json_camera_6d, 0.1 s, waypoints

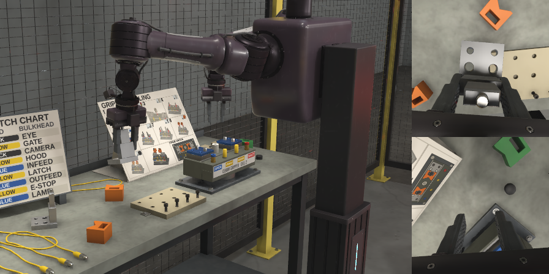R 38 -70 2219, -1 97 25, 99 -2 13, 38. L -239 30 1716, -8 95 30, 75 -14 65, 48. Base. Camera 657, 1 -97 -25
{"right": {"position": [0.038, -0.070, 2.219], "rotation": [-0.131, -0.252, 0.959, 0.991, -0.021, 0.130], "gripper": 0.038}, "left": {"position": [-0.239, 0.030, 1.716], "rotation": [-0.657, -0.276, 0.702, 0.750, -0.144, 0.645], "gripper": 0.048}, "base": [0.000, 0.000, 0.000]}

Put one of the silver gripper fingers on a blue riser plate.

{"right": {"position": [0.038, -0.070, 2.219], "rotation": [-0.138, -0.253, 0.958, 0.990, -0.021, 0.137], "gripper": 0.038}, "left": {"position": [-0.156, -0.005, 1.808], "rotation": [-0.271, -0.357, 0.894, 0.963, -0.111, 0.247], "gripper": 0.038}, "base": [0.000, 0.000, 0.000]}
